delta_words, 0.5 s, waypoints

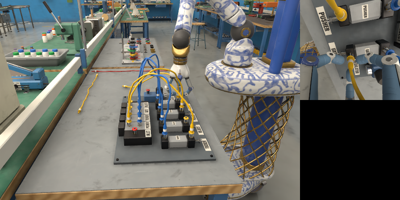R 130 429 912, 1 100 0, -80 0 61, 29, tips 0 -22 132, 20 11 132, -20 11 132. Base. Camera 1309, 0 45 89, 100 1 0

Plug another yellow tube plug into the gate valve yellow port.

R right 20 up 35 near 15 open 1t500500500i500500500m500500500 B500500500
